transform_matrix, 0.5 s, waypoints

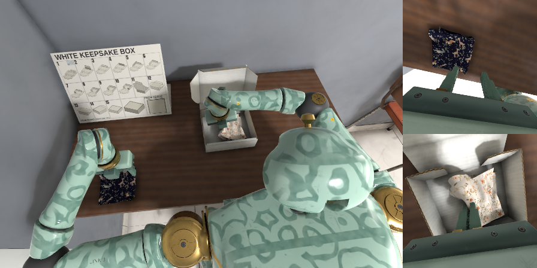R 545 65 58, 17 -19 -97, -4 -98 18, 3. L 360 436 125, 0 0 -100, 0 -100 0, 50. Base. Camera 108 194 764, 50 -4 -87, -13 -99 -2
right matrix: 0.984 -0.038 0.173 0.545 -0.005 -0.983 -0.186 0.065 0.177 0.182 -0.967 0.058; gripper: 0.003
left matrix: 1.000 -0.001 0.000 0.360 -0.001 -1.000 0.005 0.436 0.000 -0.005 -1.000 0.125; gripper: 0.050
base: 0.000 0.000 0.000

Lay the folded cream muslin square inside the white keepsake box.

right matrix: 0.984 -0.042 0.172 0.545 -0.004 -0.977 -0.213 0.071 0.177 0.209 -0.962 0.036
left matrix: 1.000 -0.001 0.000 0.360 -0.001 -1.000 0.004 0.436 0.000 -0.004 -1.000 0.125
